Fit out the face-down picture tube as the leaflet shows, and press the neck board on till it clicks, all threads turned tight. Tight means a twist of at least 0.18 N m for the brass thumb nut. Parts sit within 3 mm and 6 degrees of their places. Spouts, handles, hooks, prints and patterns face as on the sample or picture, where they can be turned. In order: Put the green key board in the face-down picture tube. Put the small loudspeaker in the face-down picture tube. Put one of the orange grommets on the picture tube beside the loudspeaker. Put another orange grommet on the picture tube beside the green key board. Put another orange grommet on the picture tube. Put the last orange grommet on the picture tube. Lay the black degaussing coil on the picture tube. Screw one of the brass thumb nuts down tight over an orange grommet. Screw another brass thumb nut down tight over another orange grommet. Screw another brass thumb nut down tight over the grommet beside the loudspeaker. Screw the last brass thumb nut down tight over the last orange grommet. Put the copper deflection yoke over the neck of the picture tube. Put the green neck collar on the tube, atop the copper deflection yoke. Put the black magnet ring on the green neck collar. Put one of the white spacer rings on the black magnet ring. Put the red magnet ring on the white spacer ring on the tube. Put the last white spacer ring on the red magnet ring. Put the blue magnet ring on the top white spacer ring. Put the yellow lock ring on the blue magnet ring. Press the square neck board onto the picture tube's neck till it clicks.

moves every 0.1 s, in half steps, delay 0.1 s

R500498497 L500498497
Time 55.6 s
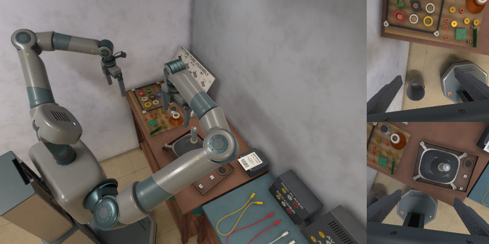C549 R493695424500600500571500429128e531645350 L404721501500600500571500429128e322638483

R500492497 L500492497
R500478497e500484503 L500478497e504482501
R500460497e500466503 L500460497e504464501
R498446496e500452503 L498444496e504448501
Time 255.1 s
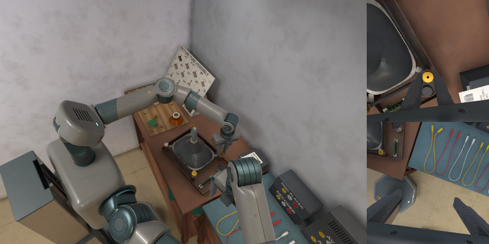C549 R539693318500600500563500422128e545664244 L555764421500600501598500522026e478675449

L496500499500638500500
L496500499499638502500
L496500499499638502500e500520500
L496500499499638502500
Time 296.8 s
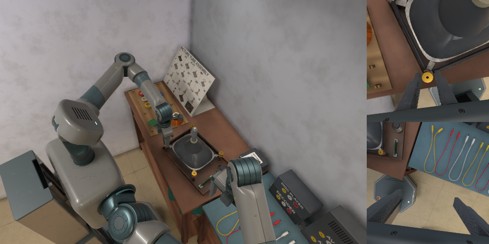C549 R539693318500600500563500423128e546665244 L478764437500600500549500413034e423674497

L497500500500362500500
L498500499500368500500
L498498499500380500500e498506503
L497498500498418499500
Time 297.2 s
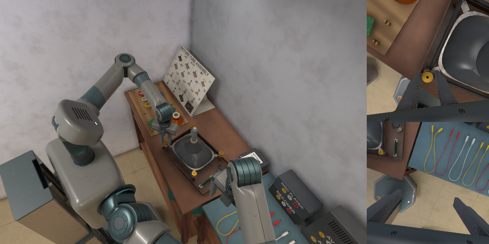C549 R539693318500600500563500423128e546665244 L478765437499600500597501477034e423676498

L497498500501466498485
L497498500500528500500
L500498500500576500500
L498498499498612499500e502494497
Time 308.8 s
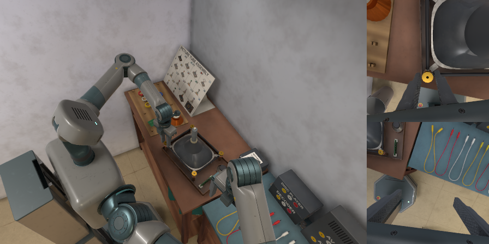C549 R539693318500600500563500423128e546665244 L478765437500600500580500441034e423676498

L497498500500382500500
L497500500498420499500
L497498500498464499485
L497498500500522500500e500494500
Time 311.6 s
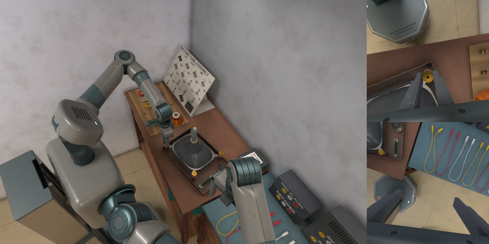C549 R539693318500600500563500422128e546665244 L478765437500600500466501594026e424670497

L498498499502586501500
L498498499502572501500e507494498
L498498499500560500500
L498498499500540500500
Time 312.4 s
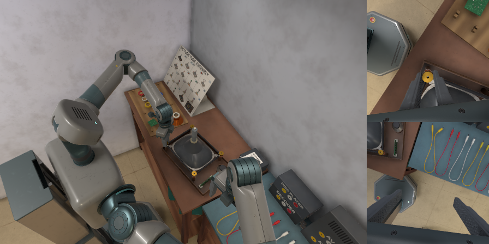C549 R539693318500600500563500423128e545665244 L478765437499600500534500594026e425669496

L498498499501502498510
hold
L497500500500502500500
hold
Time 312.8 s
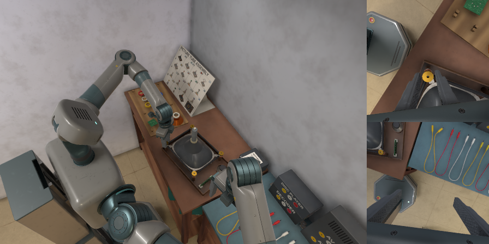C549 R539693318500600500563500422128e545665244 L478765437500600500535500594036e425669496

L496500502500488500500
L497498500500464500500
L497498500500432500500e500500500
L498498499500398500500
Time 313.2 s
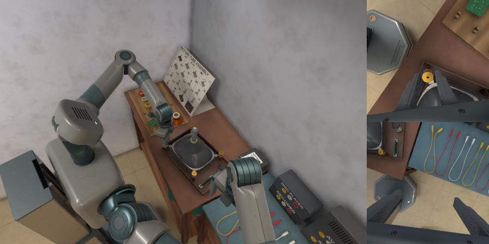C549 R539693318500600500563500422128e545665244 L478766437500600500528500596036e425670496

L497498500500376500500
L497498500500366500500
L497500500500364500500e499506502
L497500500501362498500
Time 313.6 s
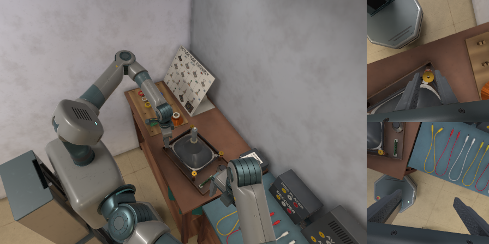C549 R539693318500600500563500423128e546665244 L478765437499600500453500588036e424671497

L498500499501362498500
L498498499500362500500e499506502
L497498500500374500500
L497498500500396500500
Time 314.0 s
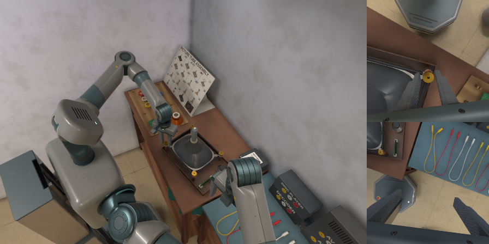C549 R539693318500600500563500423128e545665244 L478766437500600500403500525036e424672497

L496498499500428500500
L498498499500462500500
hold
L497500500500496500500
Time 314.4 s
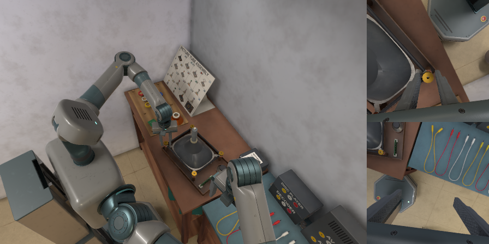C549 R539693318500600500563500423128e545665244 L478765437500600500401500484036e424672497

L497500500
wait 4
L497498500
hold
L496498502
hold
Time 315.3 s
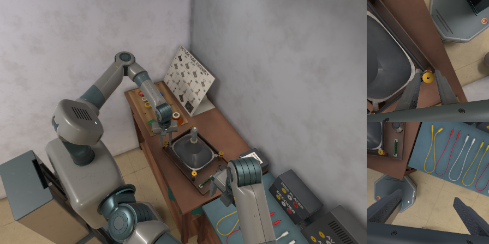C549 R539693318500600500563500423128e545665244 L478766437500600500401500483036e424672497

hold
hold
L498484499
L498468503
L502454524500494500500
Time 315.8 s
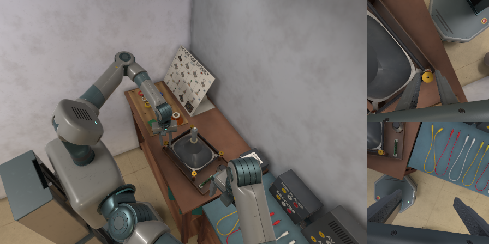C549 R539693318500600500563500423128e545665244 L478764437500600500401500483036e423671497

L509452549500486500500e463468510
L515460574500474500500e457474510
L517474588500464500500
L518486596500456500500
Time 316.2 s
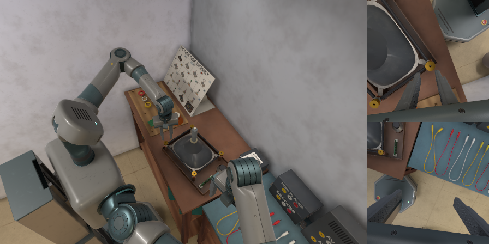C549 R539693318500600500563500423128e546665244 L479757443500600500403500476036e418667498

L519494599500454500528
L519498599500454500500
L519502599500454500500
L519506599503454500500e484506505
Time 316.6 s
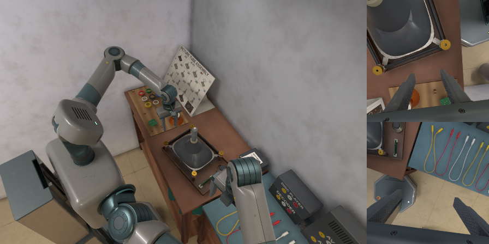C549 R539693318500600500563500423128e546665244 L483756460500600499413499451064e411667501

L519508599503454500500e486508505
L519512599503456500500e496508502
L520516597501456498500
L519524594501458498500
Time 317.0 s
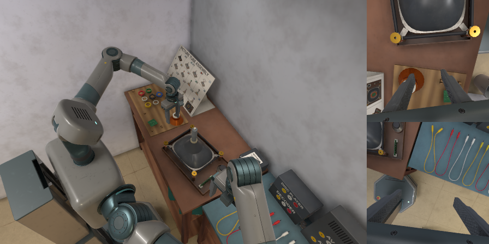C549 R539693318500600500563500423128e545665244 L487758480499600499432499427064e407670502

L517530588501464498500
L512534564501474498500
L506534539
L502522517
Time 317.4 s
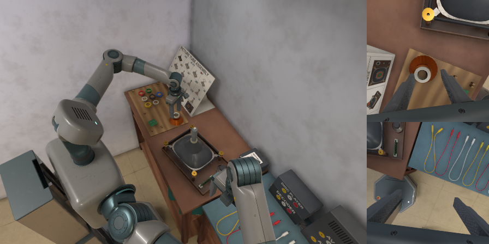C549 R539693318500600500563500423128e545665244 L490762493500600499448499415064e408673502

hold
L499500502
hold
hold
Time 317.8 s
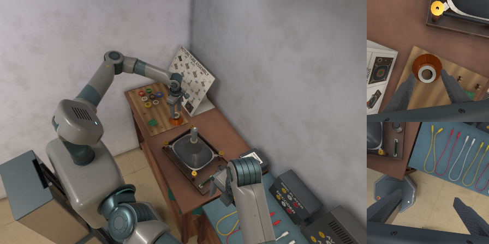C549 R539693318500600500563500423128e545665244 L490766495500600500449500414064e408675502

L499508502
L499518502
L499528502
L499532502e514514498
L499530502
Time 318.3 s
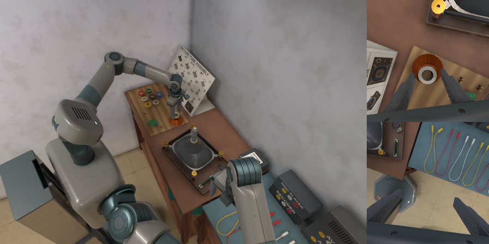C549 R539693318500600500563500422128e545665244 L490768496500600500449500414064e408676502

L497524500
hold
hold
L497500500
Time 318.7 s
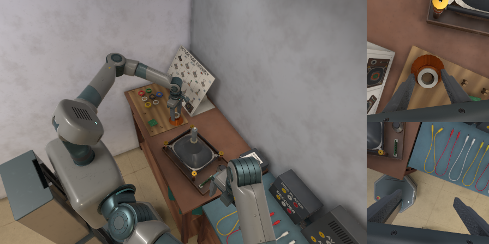C549 R539693318500600500563500423128e545665244 L490773496500600500449500414064e409678502

L498500499500500500484
hold
hold
hold
hold
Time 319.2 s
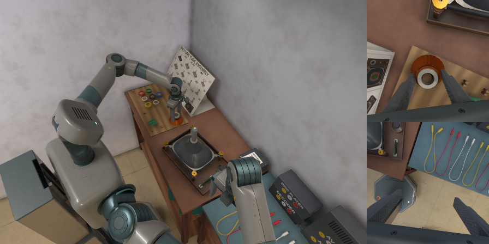C549 R539693318500600500563500423128e545665244 L490773496500600500449500414054e410678502

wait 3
L497484500500500500490
L497470500
L500442500
L500420497
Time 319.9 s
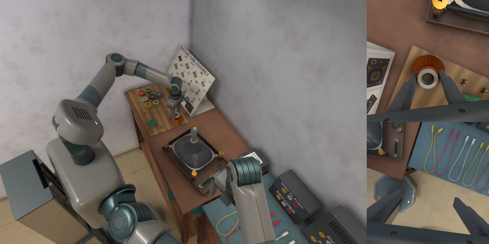C549 R539693318500600500563500423128e545665244 L490772496500600500449500414054e409678502

L505396484e502448494
L508384469e507438490
L516380455e518436486
L520382443e523436482
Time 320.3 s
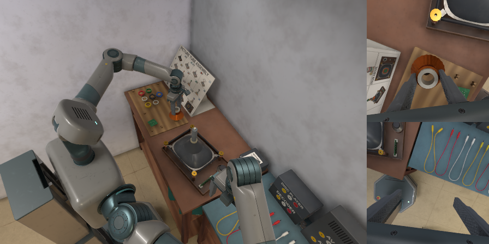C549 R539693318500600500563500423128e545665244 L491756494500600500449500414054e408669502

L523386435
L525388429
L526392425
L527396420
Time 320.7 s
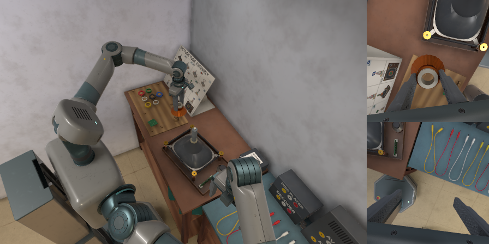C549 R539693318500600500563500422128e545665244 L495736483500600500449500414054e412658498

L531400416e546442465
L531406411e553440459
L532412407e555442456
L534418401e558448453
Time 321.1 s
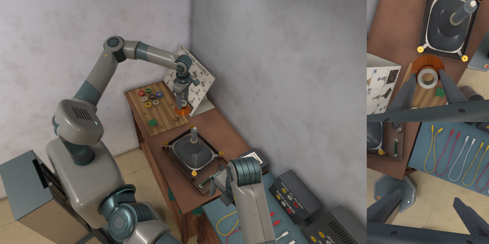C549 R539693318500600500563500423128e545665244 L501719469500600500449500414054e419648493

L538428396e563454449
L540440390e569458444
L541458386e574466441
L542480384e575476439
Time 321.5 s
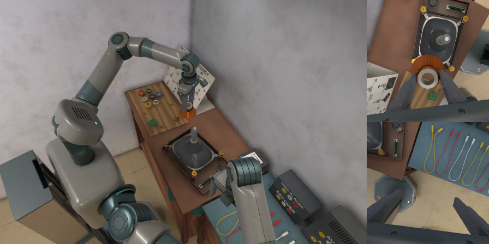C549 R539693318500600500563500423128e546665244 L508706451500600500449500414054e429639484

L537508393
L530536413
L518560446
L506572475
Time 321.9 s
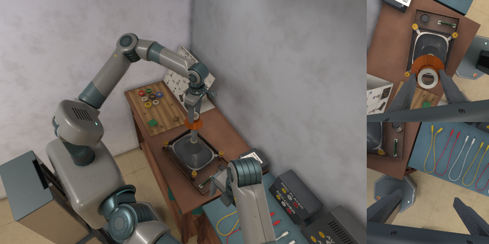C549 R539693318500600500563500423128e546665244 L516707430500600500449500414054e443638474

L499562494
L494544501e509520504
L496522502
hold
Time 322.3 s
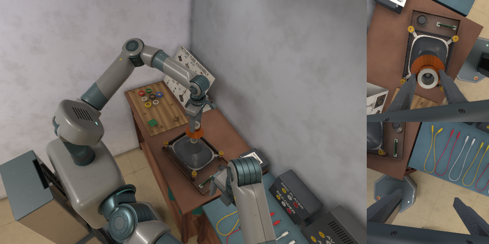C549 R539693318500600500563500423128e546665244 L516718429500600500449500414054e445642475

hold
hold
hold
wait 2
L496498499
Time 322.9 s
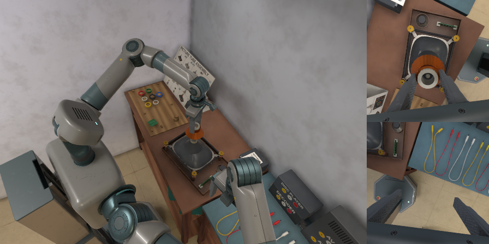C549 R539693318500600500563500423128e546665244 L516719429500600500449500414054e445642475

L497502500
L497506500
L497512500
L497520500
L497530500
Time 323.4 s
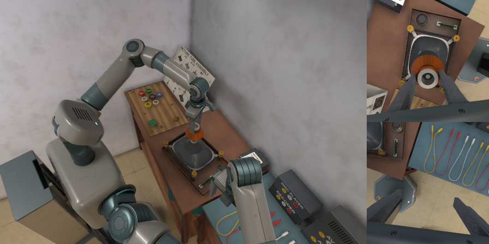C549 R539693318500600500563500423128e546665244 L516720429500600500449500414054e446643476

L497536500
L496540499
L497542500
L497544500
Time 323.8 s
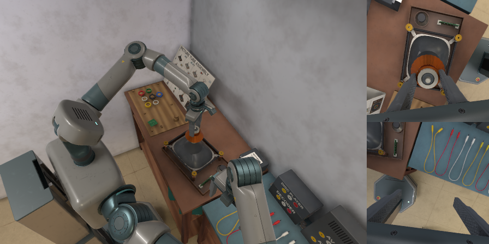C549 R539693318500600500563500423128e546665244 L516726429500600500449500414054e447646476

L496544499e512522501
L497544500
L497542500
L497542500
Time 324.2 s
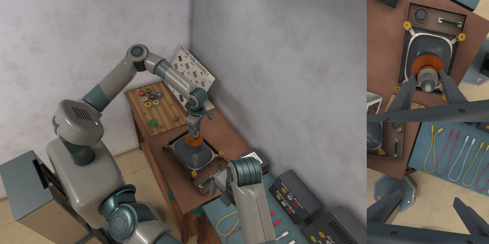C549 R539693318500600500563500423128e546665244 L516735429500600500449500414054e448650477

L497536500
L496526499
L496514499
hold
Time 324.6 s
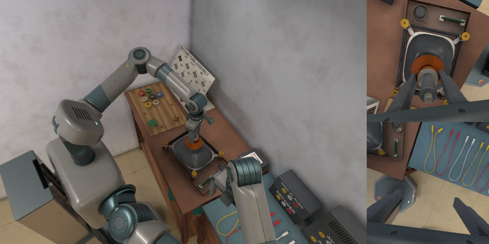C549 R539693318500600500563500423128e546665244 L516742429500600500449500414054e449654478

hold
L497500500500500500510
L497500500500500500508
hold
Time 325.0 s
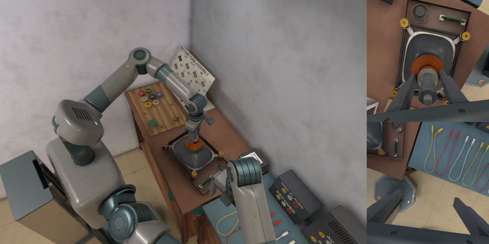C549 R539693318500600500563500423128e546665244 L516742429500600500449500414064e449655478

hold
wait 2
L497482500
L497462500
L497430500e492462491
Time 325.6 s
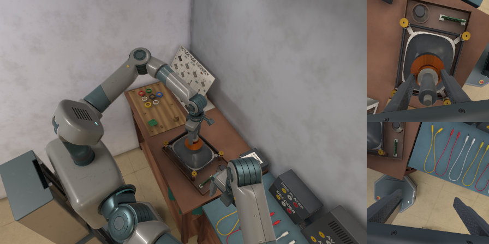C549 R539693318500600500563500423128e546665244 L516742429500600500449500414062e449655478

L497406500e487448488
L497388500e482440487
L496384502
L489402514
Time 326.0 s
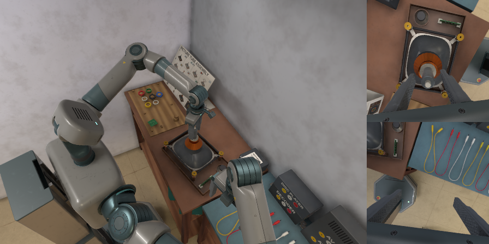C549 R539693318500600500563500423128e546665244 L516725429500600500449500414062e446644476

L478428533500498500500
L461464563500496500500
L444490588500494500500e431504549
L435512607500492500500e420516557
